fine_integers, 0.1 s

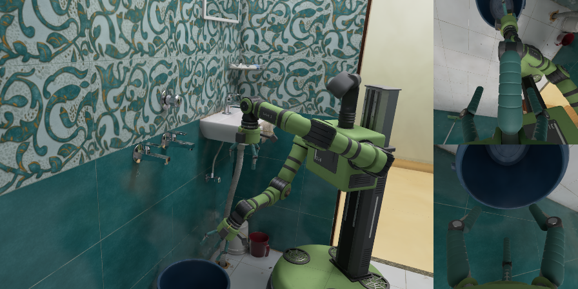R 586 -65 429, 55 -13 -83, -20 94 -28, 90. L 477 -9 827, 0 0 -100, 0 -100 0, 102. Camera 1016 1140 1290, -32 -90 -30, -94 33 4
58624,-6469,42868,-3695,25435,-2964,8974,47735,-889,82655,31414,7,7,10200

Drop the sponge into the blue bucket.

done
